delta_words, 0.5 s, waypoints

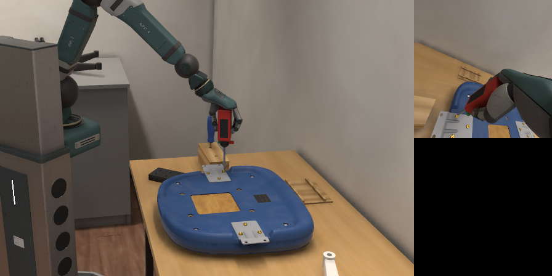R 72 562 1653, 6 99 8, 98 -4 -21, 36, tips 12 21 124, 19 71 125, 4 72 125. Base. Camera 787, 1 34 94, 100 -3 0

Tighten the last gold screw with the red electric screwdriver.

R left 1 down 5 near 2 tipaway 1 cw 1 close 15t504537487i502474491m500485495 B500500500
